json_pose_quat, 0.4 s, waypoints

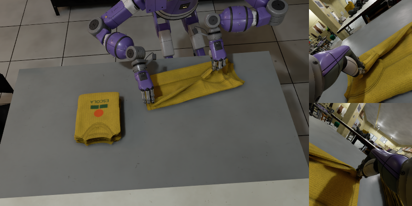R 533 -324 40, 41 0 -91, 91 0 41, 0, tips 14 42 125, 22 52 126, 3 50 126, -13 47 122. L 456 13 59, 9 0 -100, -100 0 -9, 0, tips 15 -39 125, 22 -51 126, 5 -50 126, -13 -47 121. Base. Camera 1371 -465 1237, -56 10 -82, 26 96 -6
{"right": {"position": [0.533, -0.324, 0.040], "rotation": [0.148, 0.690, 0.693, 0.148], "gripper": 0.000, "thumb": [0.014, 0.042, 0.125], "index": [0.022, 0.052, 0.126], "middle": [0.003, 0.050, 0.126], "ring": [-0.013, 0.047, 0.122]}, "left": {"position": [0.456, 0.013, 0.059], "rotation": [0.032, -0.706, 0.707, -0.032], "gripper": 0.000, "thumb": [0.015, -0.039, 0.125], "index": [0.022, -0.051, 0.126], "middle": [0.005, -0.050, 0.126], "ring": [-0.013, -0.047, 0.121]}, "base": [0.000, 0.000, 0.000]}

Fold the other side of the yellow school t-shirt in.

{"right": {"position": [0.532, -0.324, 0.034], "rotation": [0.149, 0.690, 0.692, 0.149], "thumb": [0.022, 0.088, 0.097], "index": [0.018, 0.024, 0.111], "middle": [0.005, 0.035, 0.117]}, "left": {"position": [0.448, 0.013, 0.041], "thumb": [0.021, -0.083, 0.098], "index": [0.018, -0.022, 0.110], "middle": [0.005, -0.036, 0.118], "ring": [-0.013, -0.047, 0.122]}}
